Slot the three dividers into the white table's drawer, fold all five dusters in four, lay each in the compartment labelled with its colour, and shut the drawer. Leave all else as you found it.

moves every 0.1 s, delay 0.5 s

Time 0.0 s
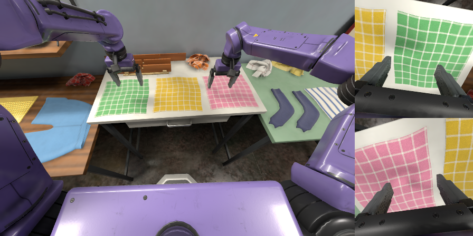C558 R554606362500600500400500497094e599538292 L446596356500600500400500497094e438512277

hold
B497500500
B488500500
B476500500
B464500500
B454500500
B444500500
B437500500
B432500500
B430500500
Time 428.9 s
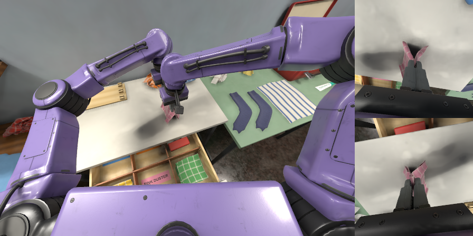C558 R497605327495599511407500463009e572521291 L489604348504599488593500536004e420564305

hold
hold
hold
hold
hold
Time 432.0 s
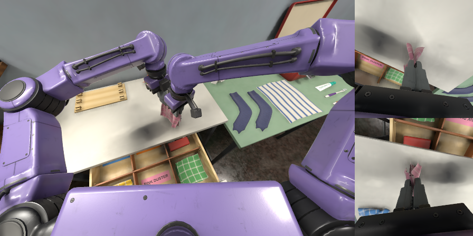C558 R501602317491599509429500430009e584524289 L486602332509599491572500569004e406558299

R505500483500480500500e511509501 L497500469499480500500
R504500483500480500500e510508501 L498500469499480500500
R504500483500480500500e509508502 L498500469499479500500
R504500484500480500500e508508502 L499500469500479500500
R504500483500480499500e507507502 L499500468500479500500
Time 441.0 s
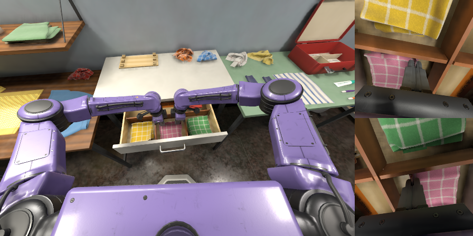C558 R501658340488599498512500401005e577569310 L479658337512599501488500599004e403578298

hold
R500501500500500500508 L500501500500500500508
R500501501 L500501501
hold
hold
hold
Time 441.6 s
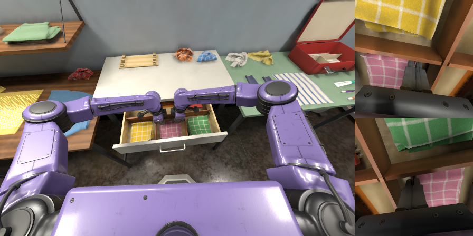C558 R500659341488599499512500401005e576570310 L479659338512599501488500599004e403578298

hold
hold
hold
hold
hold
L500500500
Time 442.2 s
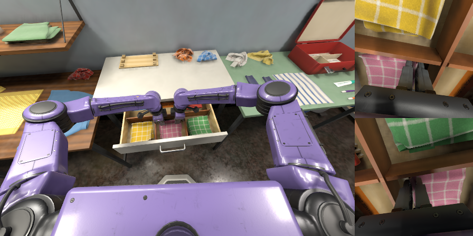C558 R500659341488599499512500401013e576570310 L478659339512599501488500599012e403578298

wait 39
R500500500500500500511 L500500500500500500512
R500500501
R500499501 L500499501
R500494501 L500494501
R500488500e504496499 L500488501
R500482500e504493499 L500482500
R500479500e504492499 L500479500
R501470500e506486498 L500470499
R501460500 L499461500
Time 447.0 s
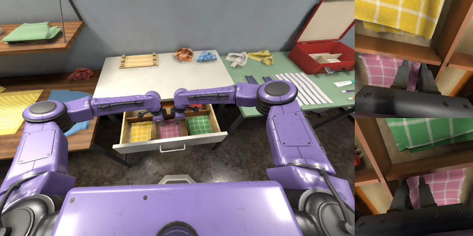C558 R500659342488599498512500401024e576570310 L478659339512599501488500599024e403578298

R501452500 L499452500
R501451500 L499451499e494477496
R501464500 L499463499
R500479500
hold
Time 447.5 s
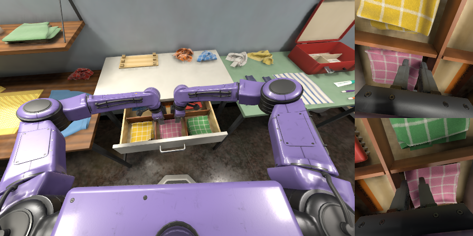C558 R500653342488599499512500401024e578567310 L478653339512599501488500599024e402575298

L500498501500500500500
hold
hold
R510485501 L495488498
R520471502e519488492 L491476497
